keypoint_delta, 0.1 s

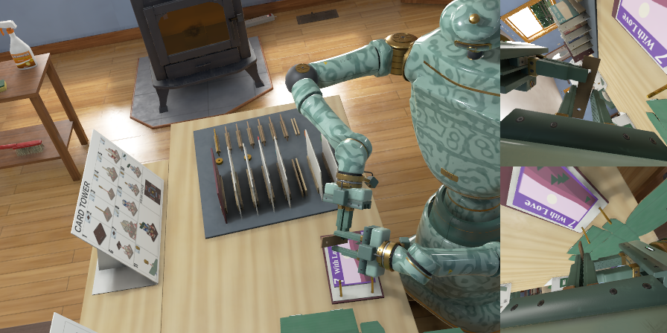R 55 1103 910, -24 76 -60, 80 -19 -56, 3. L 42 1091 877, -80 19 56, -25 75 -61, 27. Base. Camera 1257, -11 67 73, 99 16 0

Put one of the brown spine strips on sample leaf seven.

R500500500504499498496501503 L500500500502491507496510492 B500500500
